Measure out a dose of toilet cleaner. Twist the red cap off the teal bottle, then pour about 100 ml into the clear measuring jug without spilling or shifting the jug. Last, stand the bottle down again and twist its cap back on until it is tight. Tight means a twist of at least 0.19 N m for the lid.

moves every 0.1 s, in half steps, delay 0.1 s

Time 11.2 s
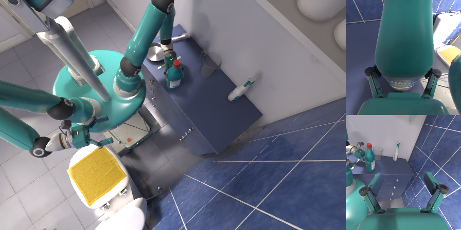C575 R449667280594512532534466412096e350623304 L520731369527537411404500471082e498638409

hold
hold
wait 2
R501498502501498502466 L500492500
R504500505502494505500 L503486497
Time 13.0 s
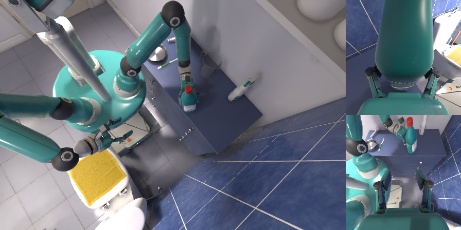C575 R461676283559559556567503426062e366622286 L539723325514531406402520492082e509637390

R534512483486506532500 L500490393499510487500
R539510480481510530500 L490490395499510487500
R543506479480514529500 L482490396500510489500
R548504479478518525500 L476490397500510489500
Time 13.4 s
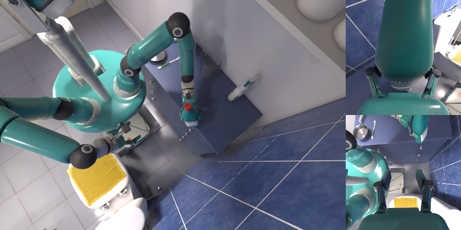C575 R470679279545578544561509422062e377622282 L539723302510529405404528499082e514639379

R551500477477520521500 L467490396500510489500
R554494478475522518500 L462490399498508490500
R556488479474524511500 L455492404498508490500
R560484482475526507500 L453492409499508492500
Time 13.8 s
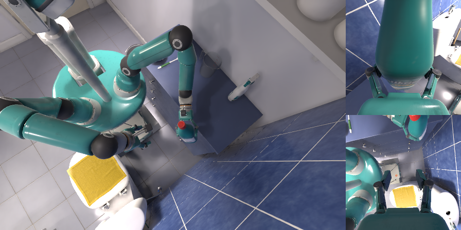C575 R480679274537589526550505413062e390622281 L533722281505528404406534505082e517641366

R563480485476528504500 L455492424499506492500
R562480488476528500500 L462490438499504494500
R557486490479524496500 L472490458500504496500
R547494492483520497500 L482492473500504496500
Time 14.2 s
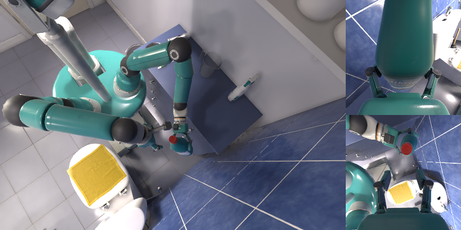C575 R495676270537593499529487405062e402624284 L524721263502527404408538509082e516642353

R537502495488514497500 L491494489
R529506496492508497500
R517508499495504498500
R507508501497502499500
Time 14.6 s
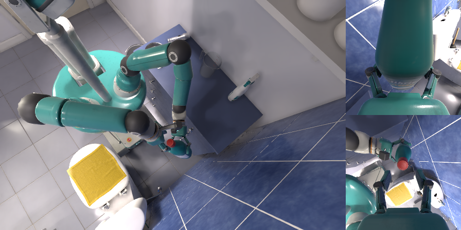C575 R503677269538592488520479404062e409626286 L522721260501527404409539510082e515642351

R501504502
R500500500
hold
hold
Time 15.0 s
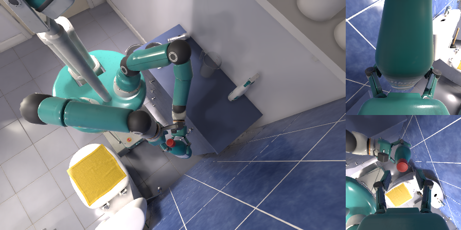C575 R504678269538591487520479404062e410626286 L522721260501527404409539510082e515642351

hold
L498494501499500498500
hold
R495494504
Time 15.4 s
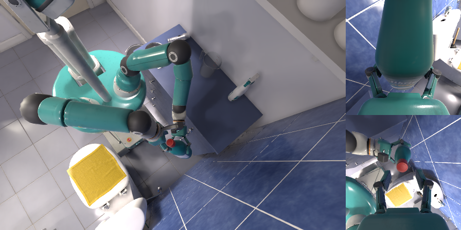C575 R504678269538591487520479404062e411626286 L522721260501527404409540510082e515642351

hold
hold
hold
hold
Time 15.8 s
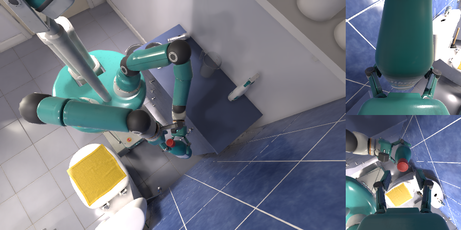C575 R504678269538591487520479404062e410626286 L522721260501527404409540510082e515642351

R504510500
R511526500
R519542498
R523548497
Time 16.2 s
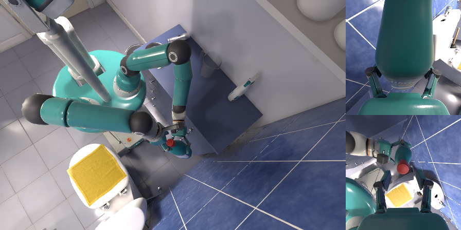C575 R506682269538591488520479404062e411627286 L522721260501527404409540510082e515642351

R516538497
R508524499
R503508501
hold
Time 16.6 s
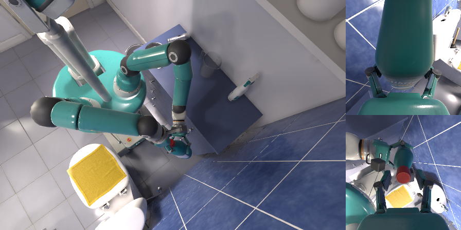C575 R509690268538592487520479404062e416629285 L522721260501527404409540510082e515642351

hold
R499496503500500500460
R499496503500500500460
R499498503500500500460
hold
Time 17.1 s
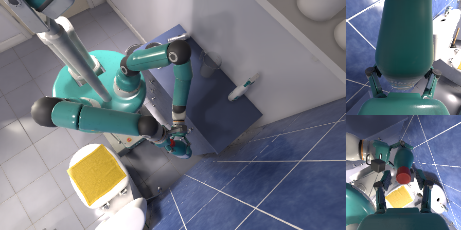C575 R509690268538592488520479404060e416629285 L522721260501527404409540510082e515642351

R498498501500500500460
R498496501500500500460
R498496501500500500465
hold
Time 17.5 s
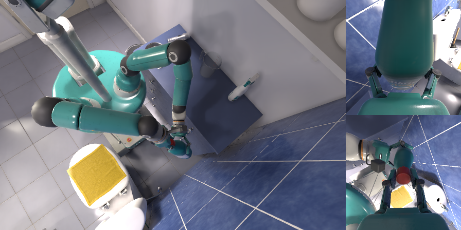C575 R509690268538592488520479404034e416629285 L522721260501527404409540510082e515642351

hold
hold
R497496503483460505500
R497496503465418511500
R496496502458402514500
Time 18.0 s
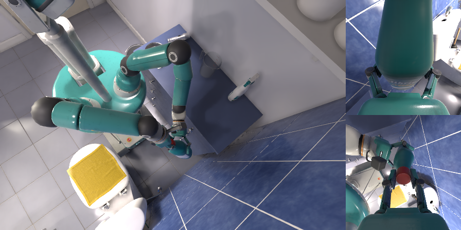C575 R509690268539591487538472412034e416629285 L522721260502527404409540509082e515642350

R498496501458400514500
R498496501458400514500
R498496501458402514500
R497496503458402514500
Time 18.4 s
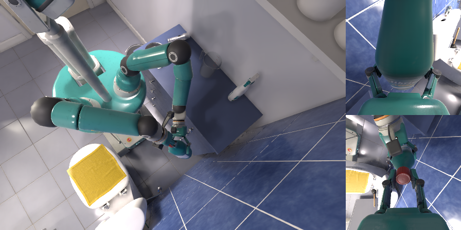C575 R509690268539591487587459473034e416629285 L522721260501527404409540510082e515642351

R497496503458402514500
R498496501458402514500
R498496501459402516500
R498496501459402516500
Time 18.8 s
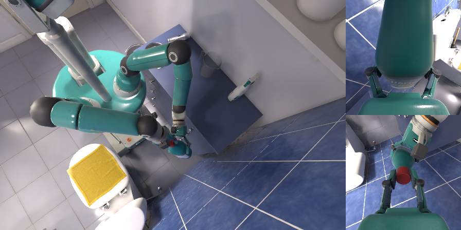C575 R509690268539591487582472550034e415629285 L522721260501527404409540510082e515642350

R498496501458402514500
R497496503458402514500
R496496502458402514500
R498496501458402514500
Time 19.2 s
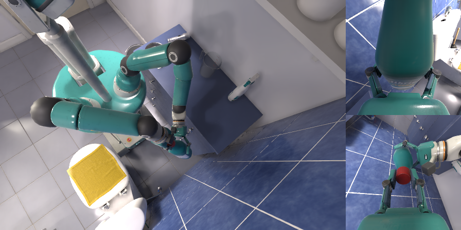C575 R509689268539591488536497593034e416629285 L522721260501527404409540510082e515642350

R498496501458402514500
R498496501458402514500
R497496503458402514500
R497496503458402514500
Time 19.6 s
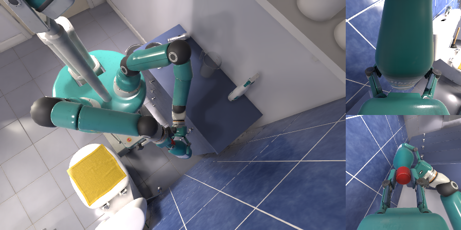C575 R509689268538592488455530584034e416629285 L522721260501527404409540510082e515642350

R499496503458402514500
R498496501458402514500
R498496501458402514500
R498496501459402512500
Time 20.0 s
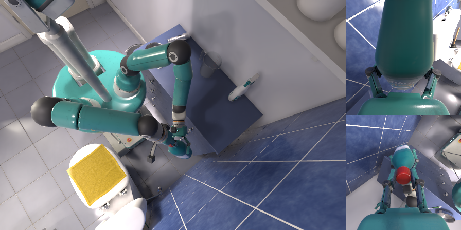C575 R509689268538592487411540521034e416629285 L522721260501527404409540510082e515642351

R496496502460402513500
R496496502458402514500
R499496503458402514500
R499496503458402514500
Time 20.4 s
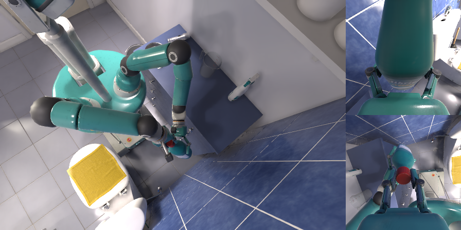C575 R509689268538592487416529453034e415629285 L522721260501527404409540510082e515642351

R499494503462408513500
R495488502477442508500
R491478504492478501500
R483460505
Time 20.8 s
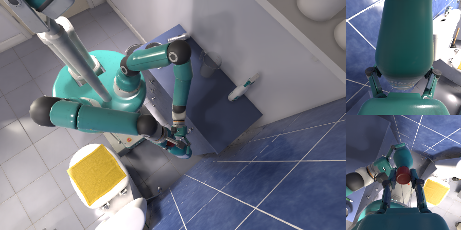C575 R509688268538592487458505409034e415629285 L522721260501527404409540510082e515642351

R475444509
R476444511
R482456508
R489476505
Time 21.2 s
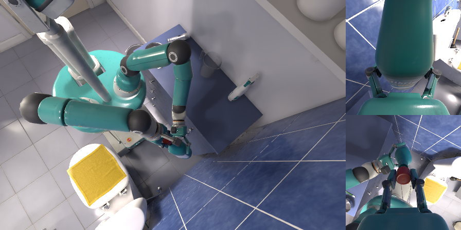C575 R504678270539591488460505408034e410626286 L522721260501527404409540510082e515642351

hold
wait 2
R499496503
L500494504
L504494514500498504500
